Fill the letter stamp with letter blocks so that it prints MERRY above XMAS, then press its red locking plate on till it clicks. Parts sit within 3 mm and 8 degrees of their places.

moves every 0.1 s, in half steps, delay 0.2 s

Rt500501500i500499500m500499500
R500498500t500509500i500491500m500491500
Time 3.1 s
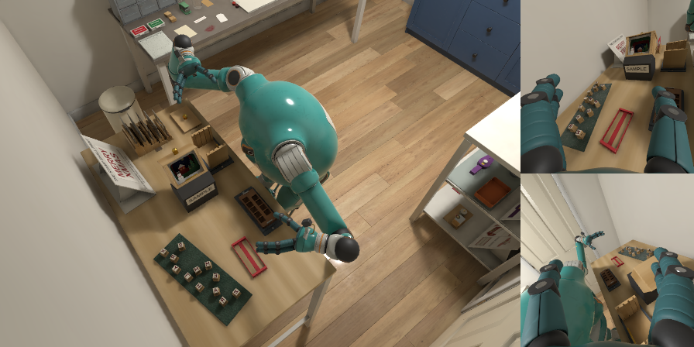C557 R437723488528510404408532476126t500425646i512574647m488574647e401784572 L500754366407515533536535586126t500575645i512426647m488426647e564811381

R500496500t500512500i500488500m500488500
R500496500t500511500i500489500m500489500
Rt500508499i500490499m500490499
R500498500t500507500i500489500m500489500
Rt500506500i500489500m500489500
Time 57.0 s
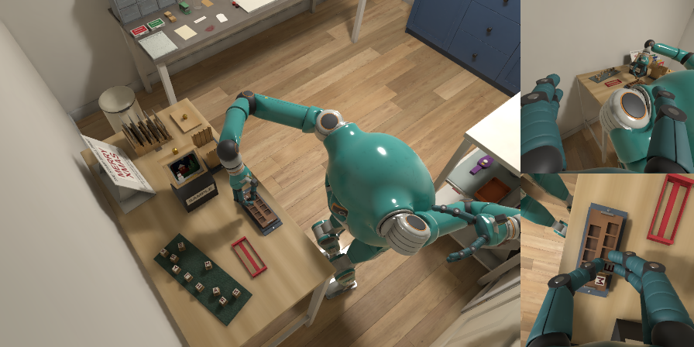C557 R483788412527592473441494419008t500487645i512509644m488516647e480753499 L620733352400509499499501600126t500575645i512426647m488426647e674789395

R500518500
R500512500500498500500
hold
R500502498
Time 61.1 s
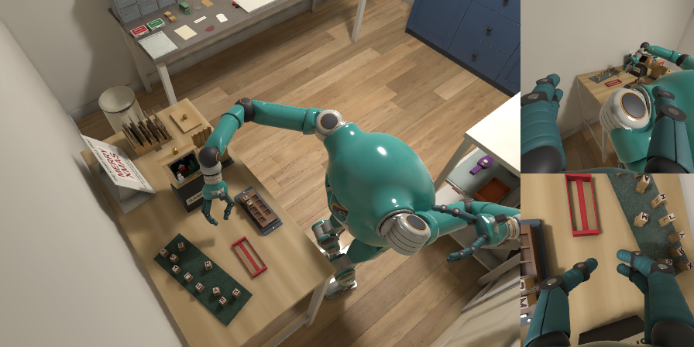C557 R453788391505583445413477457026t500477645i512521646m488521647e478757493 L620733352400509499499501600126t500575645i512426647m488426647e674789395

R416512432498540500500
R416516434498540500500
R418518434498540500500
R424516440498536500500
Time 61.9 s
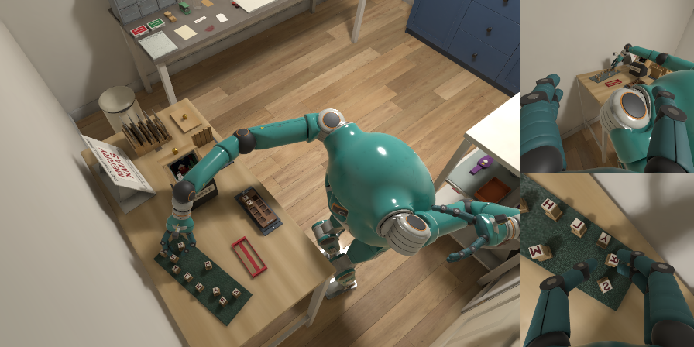C557 R419795364478583448403479509026t500477645i512521646m488521647e478756454 L620733352400509499499501600126t500575645i512426647m488426647e673789395

R492504494500504502500
hold
hold
hold
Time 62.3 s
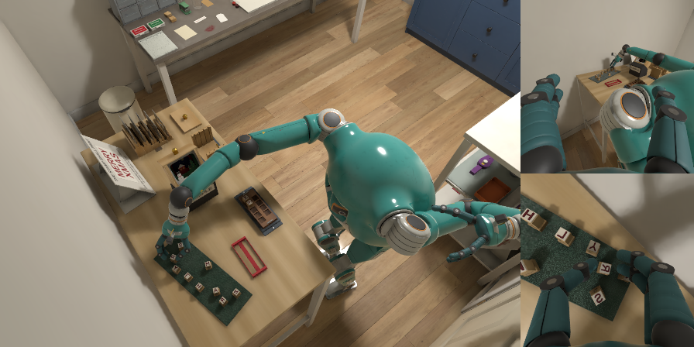C557 R415796362474582449403479515026t500477645i512521646m488521647e480756447 L620733352400509499499501600126t500575645i512426647m488426647e674789395

hold
R500508502
R500514502500498500500
R500520502
R500522500
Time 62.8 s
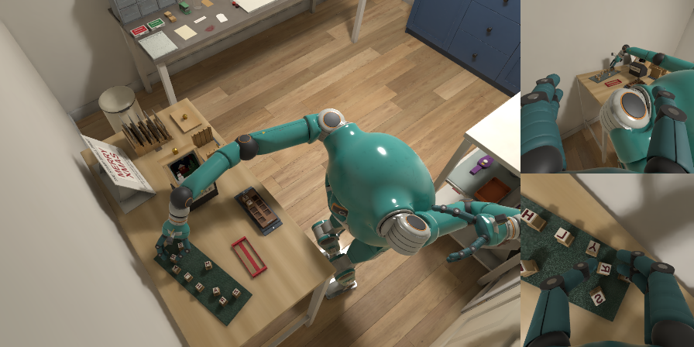C557 R415796362474582449404478515026t500477645i512521646m488521647e480756447 L620733352400509499499501600126t500575645i512426647m488426647e673789395

R500516500
R500506500
hold
hold
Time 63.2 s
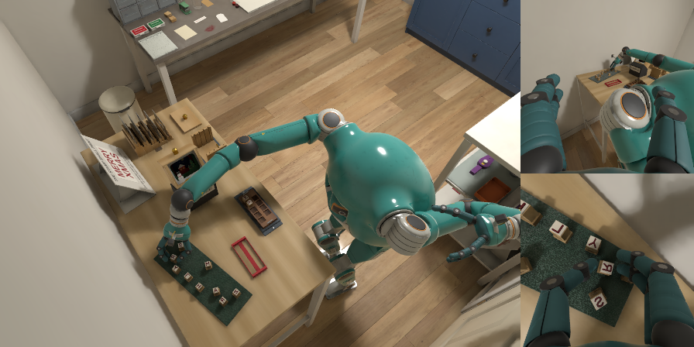C557 R415800362474582449403478514026t500477645i512521646m488521647e479758448 L620733352400509499499501600126t500575645i512426647m488426647e674789395

hold
R500502500t500507500i500492500m500495500
Rt500510500i500490500
R500502500t500506500i500495500m500495500
Rt500504500i500495500m500495500
Rt500502500m500495500
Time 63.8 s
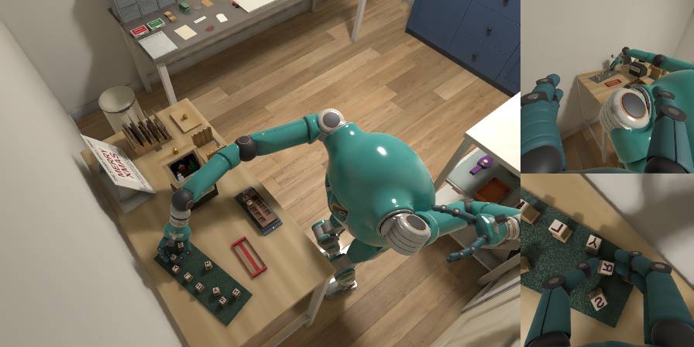C557 R415801362474582449403478514018t500482645i512516647m488519647e479759448 L620733352400509499499501600126t500575645i512426647m488426647e674789395

R500498500t500501500i500499500m500499500
R502488500t500504499i500498499m500497499
R502476500t500507497i500496498m500495497
R500460500t500508497i500495498m500494497
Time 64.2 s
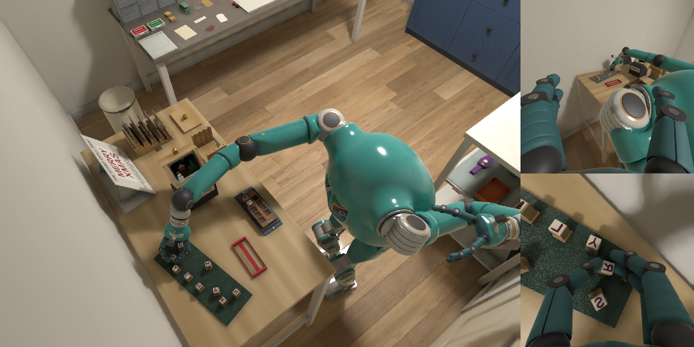C557 R415801362474582449403478514011t500485646i512512647m488516647e479759448 L620733352400509499499501600126t500575645i512426647m488426647e674789395

R500452502t500508497i500495498m500492497
R510466508500496502500
R522484514502490502500t500506498
R540490528506482502500i500499500m500491497
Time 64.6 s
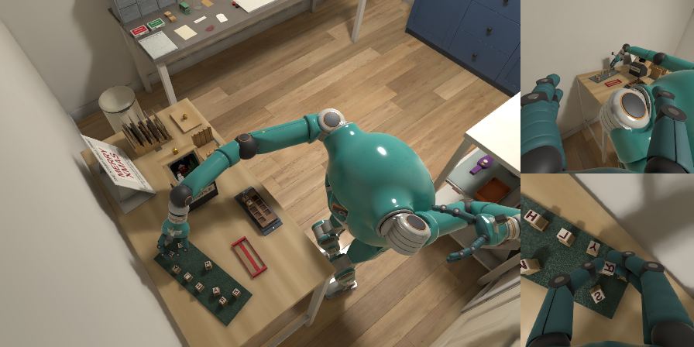C557 R415793362474582449403478514007t500488645i512508645m488516647e480755448 L620733352400509499499501600126t500575645i512426647m488426647e674789395

R560486540508472504500m500490497
R578486552510466506500
R588488560510462508500
R592488562510458508500
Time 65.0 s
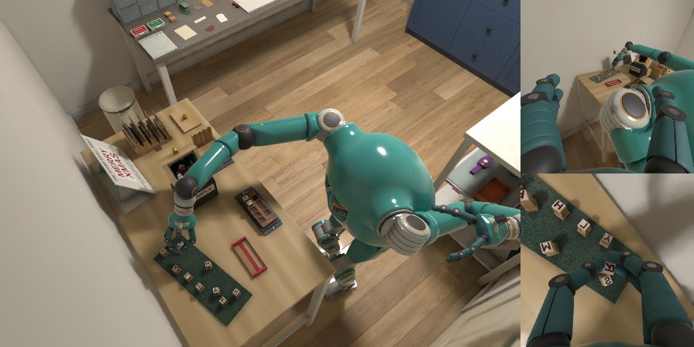C557 R424789368479583449403475500006t500488645i512506644m488517647e477753460 L620733352400509499499501600126t500575645i512426647m488426647e674789395

R592492560510458508500
R592492560508458508500
R594496560508458508500e510490570
R592498560506460510500e514488568
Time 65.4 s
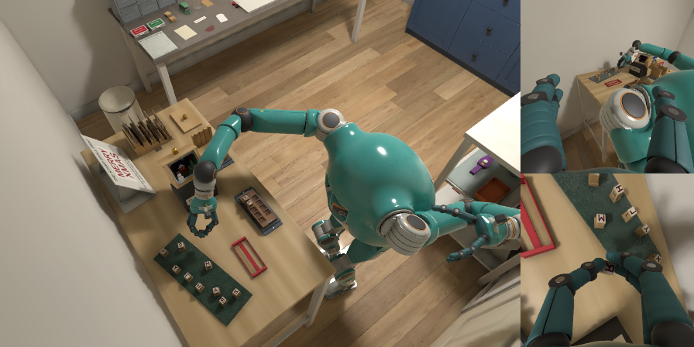C557 R444787381487586450410469470006t500488645i512506644m488516647e476752479 L620733352400509499499501600126t500575645i512426647m488426647e674789395

R592502560506460510500
R592504560506458510500
R592504558504458512500
R582506552502464510500
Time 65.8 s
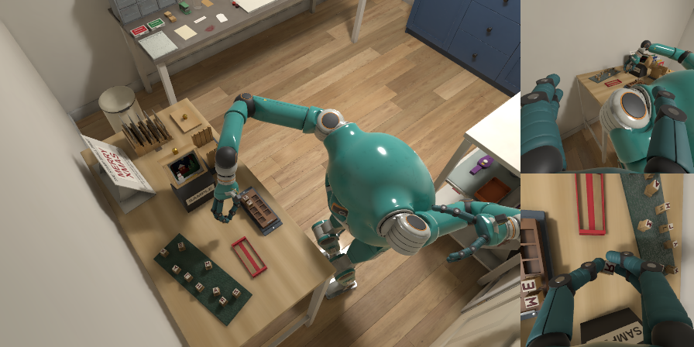C557 R465786394495587452426464444006t500488645i512506644m488516647e479751495 L620733352400509499499501600126t500575645i512426647m488426647e674789395

R570508546502468508500
R552506532500476506500
R534506522500484504500e512494522
R518510512e508492512
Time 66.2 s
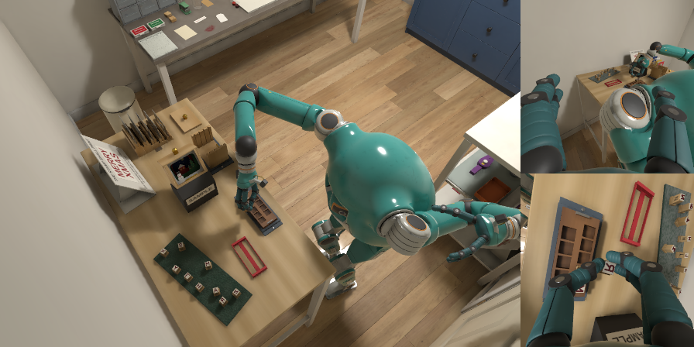C557 R483787406500588453447460425006t500488645i512506644m488516647e484750507 L620733352400509499499501600126t500575645i512426647m488426647e674789395

R508514504500496500500e502504504
R502516500e500508502
R500520500
R500512500
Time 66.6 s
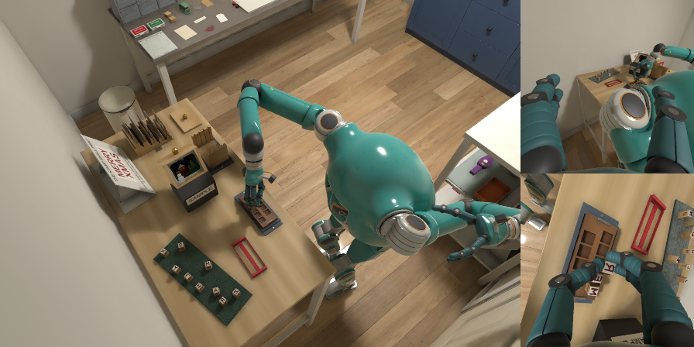C557 R488790409502588453454458421006t500488645i512506644m488516647e486750511 L620733352400509499499501600126t500575645i512426647m488426647e674789395

R500508500
hold
hold
hold
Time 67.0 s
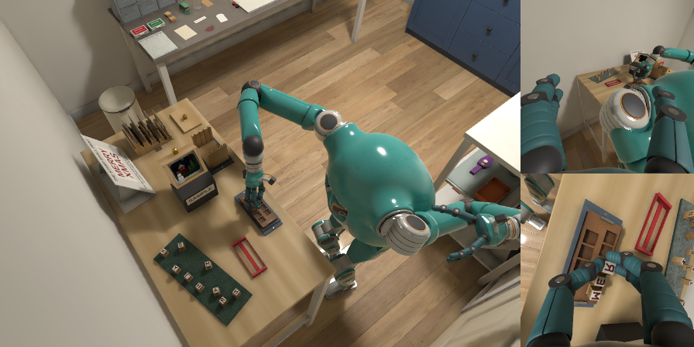C557 R489793409502588453454459421006t500488645i512506644m488516647e486751511 L620733352400509499499501600126t500575645i512426647m488426647e674789395

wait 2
R500508500502496498500
R498514500504494498500
R498514500
R502510498
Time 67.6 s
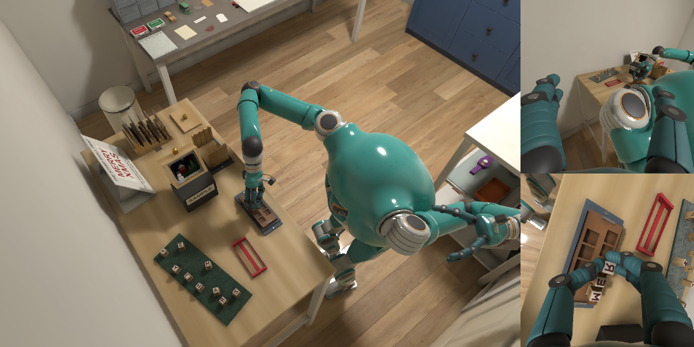C557 R488794409504589454455460420006t500488645i512506644m488516647e486752511 L620733352400509499499501600126t500575645i512426647m488426647e674789395

R506506498
R508504500500500498500
R502506502498500486500
R494506502496500474500
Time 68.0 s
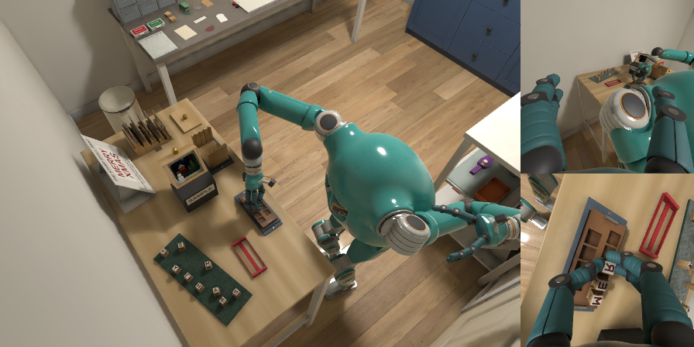C557 R489796409504589454456461419006t500488645i512506644m488516647e485753510 L620733352400509499499501600126t500575645i512426647m488426647e674789395

R488506502494500470500
R488504502492498472500
R492502500494500484500
R496500500498500494500
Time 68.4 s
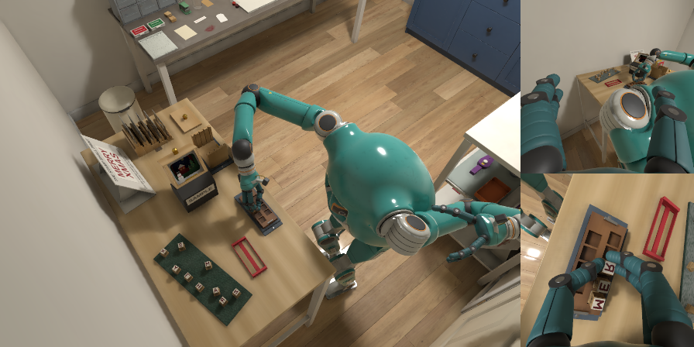C557 R488797409520585451449466421006t500488645i512506644m488516647e486756511 L620733352400509499499501600126t500575645i512426647m488426647e674789395

R500500500
hold
hold
R500502500t500504498m500492497
